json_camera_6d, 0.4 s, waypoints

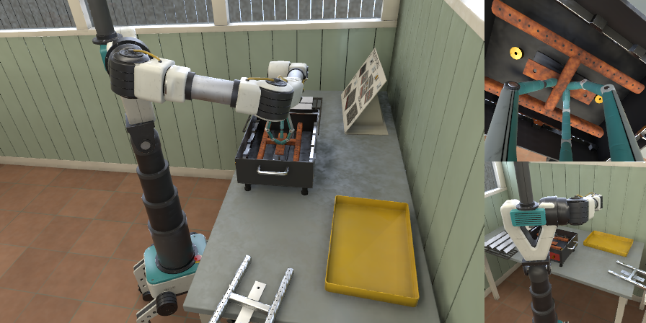R 154 -78 1469, 9 82 57, -22 57 -79, 13, tips 0 -24 198, 7 5 196, -4 5 195. Base. Camera 908, -9 -82 -57
{"arm": {"position": [0.154, -0.078, 1.469], "rotation": [0.973, 0.056, -0.225, -0.216, 0.574, -0.790], "gripper": 0.013, "thumb": [0.000, -0.024, 0.198], "index": [0.007, 0.005, 0.196], "middle": [-0.004, 0.005, 0.195]}, "base": [0.000, 0.000, 0.000]}

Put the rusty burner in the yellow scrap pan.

{"arm": {"position": [0.153, -0.146, 1.405], "rotation": [0.973, 0.056, -0.224, -0.215, 0.573, -0.791], "gripper": 0.016, "thumb": [0.000, 0.009, 0.185], "index": [0.003, -0.015, 0.190], "middle": [0.002, -0.017, 0.188]}, "base": [0.000, 0.000, 0.000]}
